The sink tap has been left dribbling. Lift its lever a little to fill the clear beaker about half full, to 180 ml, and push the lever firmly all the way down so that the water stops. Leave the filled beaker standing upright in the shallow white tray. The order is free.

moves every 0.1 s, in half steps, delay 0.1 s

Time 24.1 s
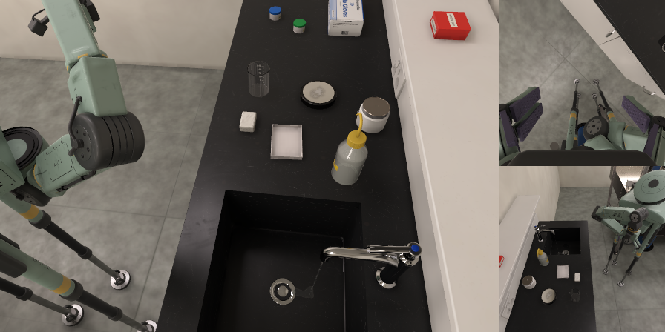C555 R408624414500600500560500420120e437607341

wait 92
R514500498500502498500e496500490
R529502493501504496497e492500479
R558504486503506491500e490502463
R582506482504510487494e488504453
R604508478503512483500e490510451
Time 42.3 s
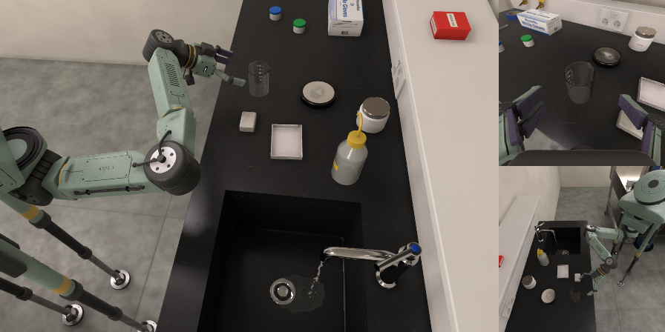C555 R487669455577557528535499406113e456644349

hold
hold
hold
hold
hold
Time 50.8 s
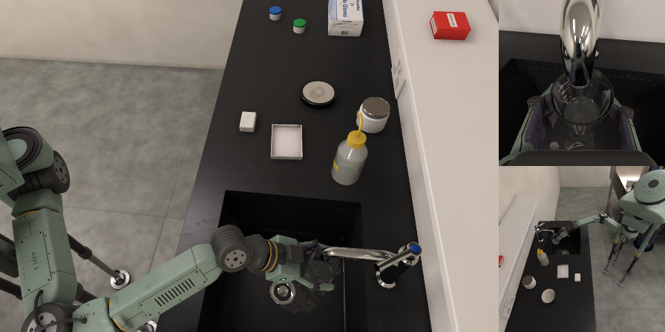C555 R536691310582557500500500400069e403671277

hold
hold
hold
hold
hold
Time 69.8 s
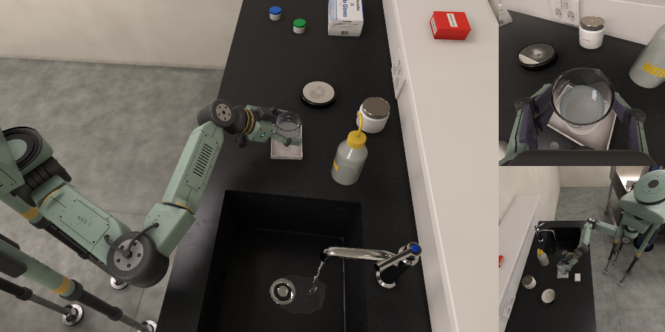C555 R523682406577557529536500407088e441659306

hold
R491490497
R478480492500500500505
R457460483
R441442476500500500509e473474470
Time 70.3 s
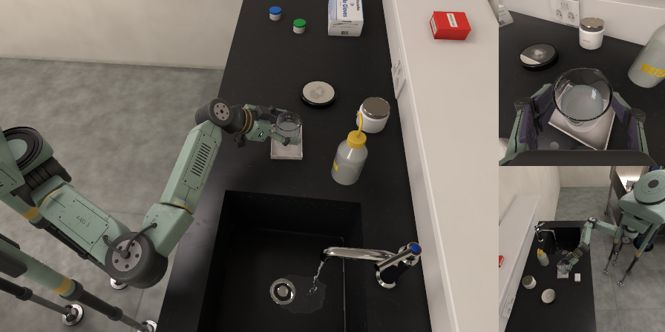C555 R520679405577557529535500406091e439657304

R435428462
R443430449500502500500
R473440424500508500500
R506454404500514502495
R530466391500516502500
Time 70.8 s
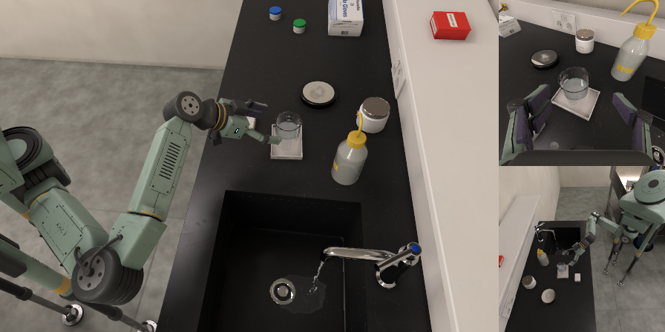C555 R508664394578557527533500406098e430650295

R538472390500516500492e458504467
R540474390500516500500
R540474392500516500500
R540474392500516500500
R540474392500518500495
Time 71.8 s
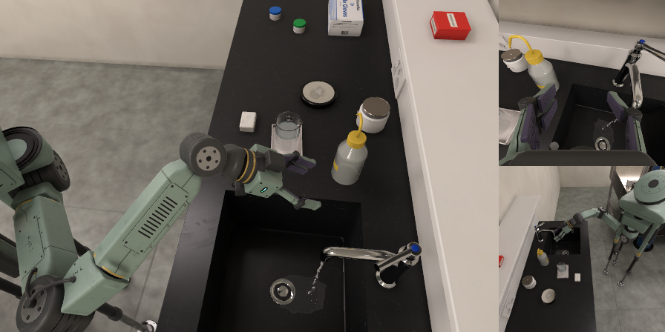C555 R528649338582557505506500400083e413649283

R538474390500518498495
R538476392500516498500
R543478393500516500496
R550490410498514500500
R557504427498512498500
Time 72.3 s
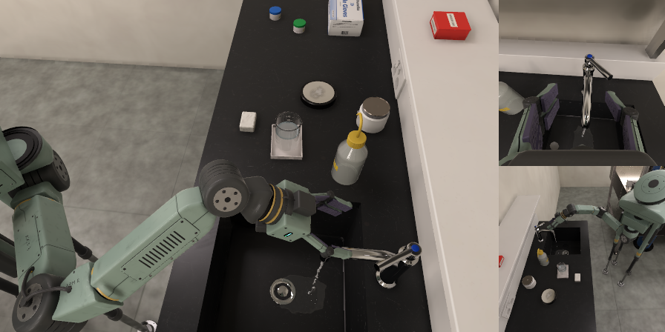C555 R538643310581558494492501400076e413646283

R563522451500508498500
R564534471
R551534489
R534524498
R516512499
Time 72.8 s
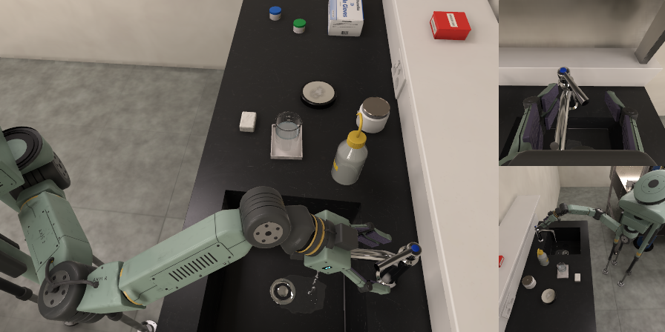C555 R553648298581558489486500401076e421647289

hold
hold
R500500502
hold
R501500508
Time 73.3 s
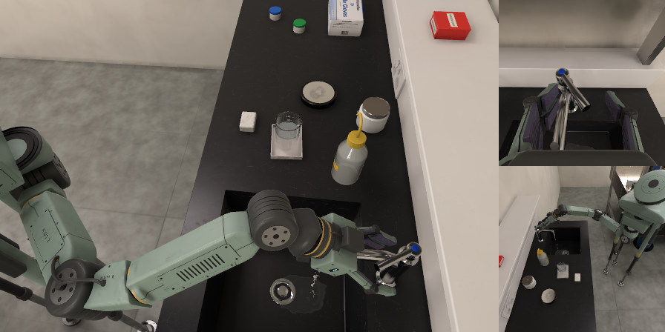C555 R555650298581557488486500401076e423648290

R499500518
R498500533
R499500541e507502505
R500500549e512502508
R500500549
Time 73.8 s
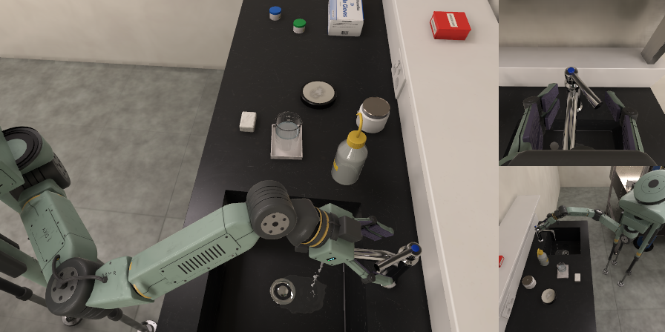C555 R555650304581557488486500401076e424648290

R501500553
R504500548
R505500540
R505500528
R504500522
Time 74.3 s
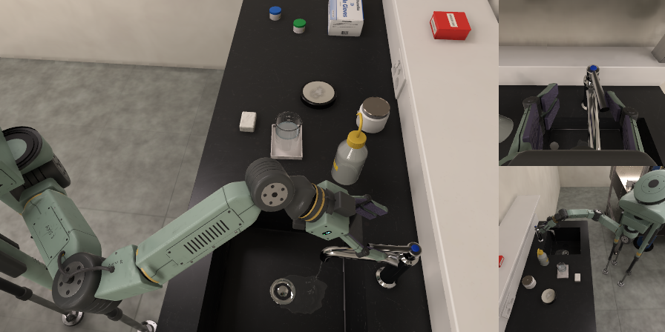C555 R555650315581557488485500401076e426647293

R503500520
R503500518
hold
hold
R497498507500496500503
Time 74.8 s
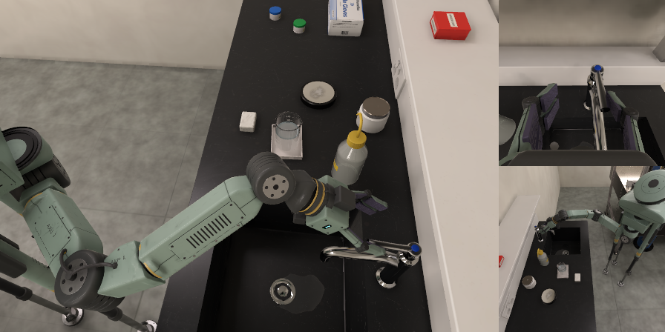C555 R555650316581557487484500401077e427646293

R489494496500496500514
R465478488
R441460478500500500522
R422446483
R415442492500500502519
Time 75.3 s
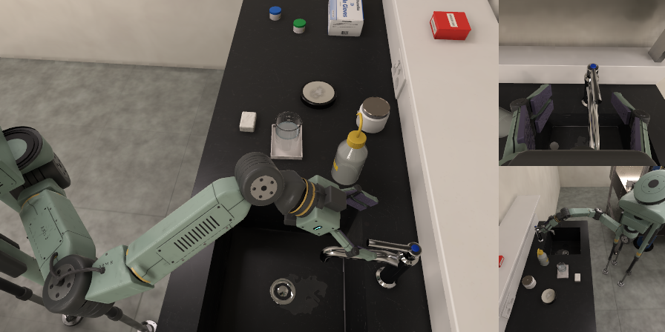C555 R549645314581557488486500401098e422645289

R416442496
R424448497500500500511e454486478
R445464497e465492484
R467478498
R486488498
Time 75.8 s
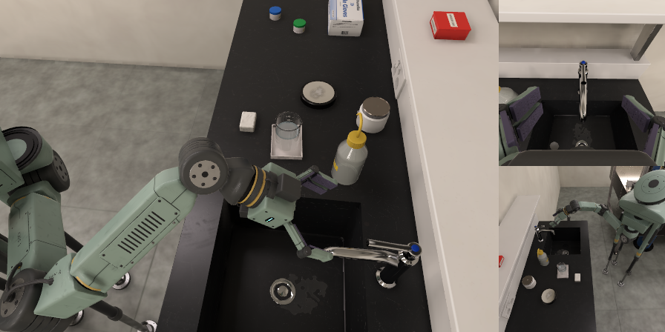C555 R529632312582556488486500401120e408639282

hold
hold
R500502500
hold
hold
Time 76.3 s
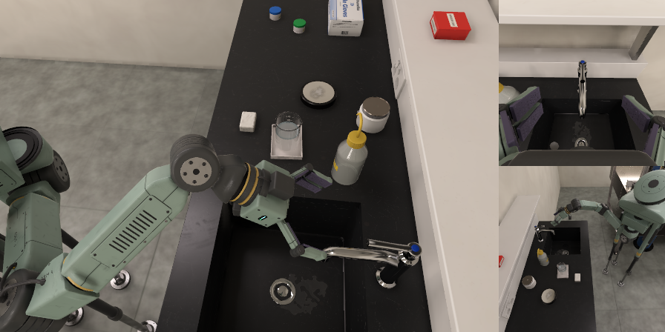C555 R528631312581557488486500401120e408639282

hold
hold
hold
hold
hold
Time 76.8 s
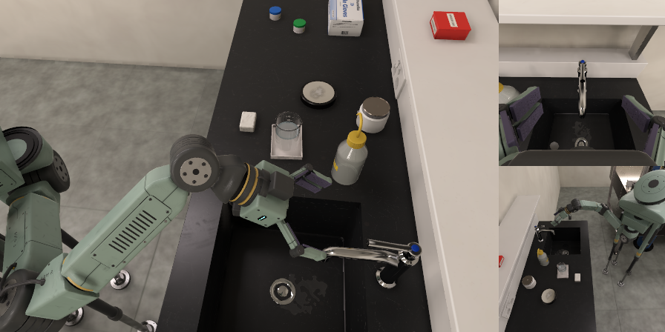C555 R528631312581557488486500401120e408639282

hold
hold
hold
hold
hold
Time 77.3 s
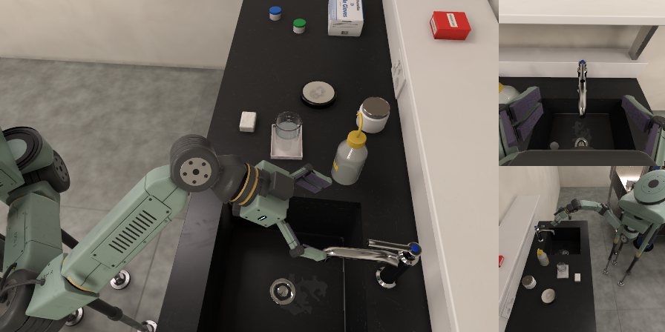C555 R528631312581557488486500401120e408639282

hold
hold
hold
hold
hold
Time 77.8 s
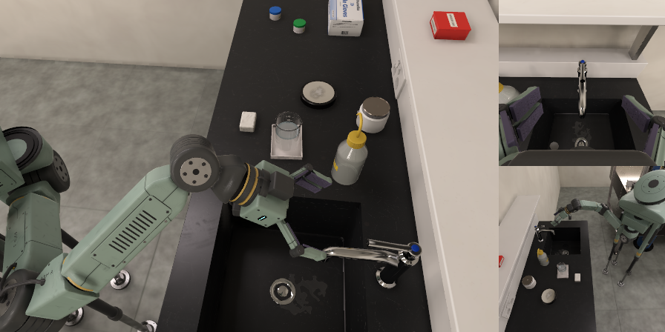C555 R528631312581557488486500401120e408639282

hold
hold
hold
hold
hold
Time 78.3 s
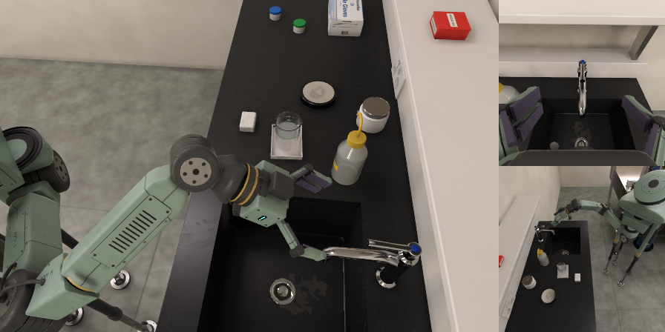C555 R528631312581557488486500401120e408639282

hold
hold
hold
hold
hold
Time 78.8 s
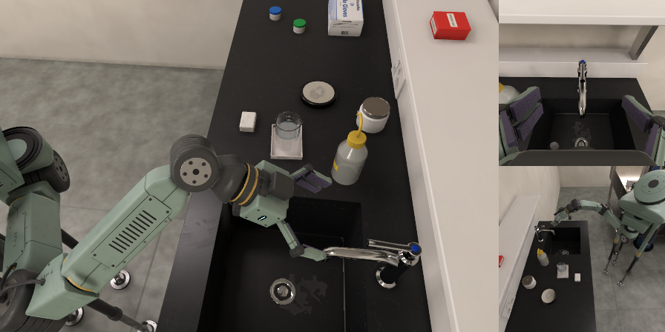C555 R528631312581557488486500401120e408639282

hold
hold
hold
hold
hold
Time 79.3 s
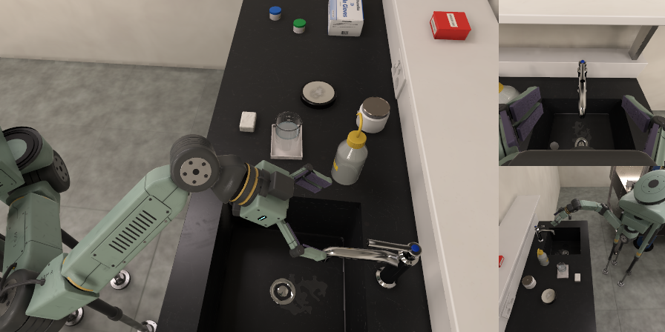C555 R528631312581557488486500401120e408639282

hold
hold
hold
hold
hold
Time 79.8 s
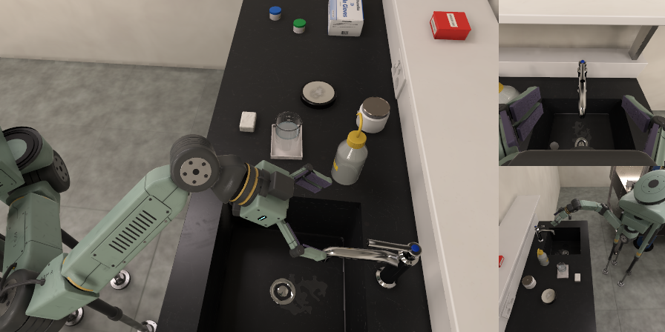C555 R528631312581557488486500401120e408639282

done
